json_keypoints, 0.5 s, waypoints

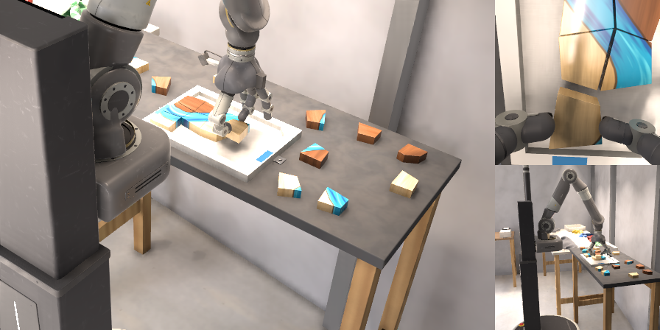R 453 -35 62, 0 0 -100, 100 -1 0, 40, tips 0 -33 159, 30 96 176, 0 30 160, -30 95 176. Base. Camera -679 -729 926, 70 40 -59, 55 -83 9
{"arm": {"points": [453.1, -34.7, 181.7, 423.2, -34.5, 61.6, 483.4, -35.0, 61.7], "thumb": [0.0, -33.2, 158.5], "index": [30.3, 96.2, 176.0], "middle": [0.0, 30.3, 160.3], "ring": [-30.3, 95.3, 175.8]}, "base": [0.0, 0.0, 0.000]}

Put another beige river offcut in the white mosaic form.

{"arm": {"points": [453.3, -37.1, 172.1, 431.2, -33.5, 52.0, 476.7, -34.3, 52.3], "thumb": [0.0, -25.5, 155.4], "index": [30.3, 95.8, 176.2], "middle": [0.0, 19.2, 156.2], "ring": [-30.3, 94.9, 176.0]}}
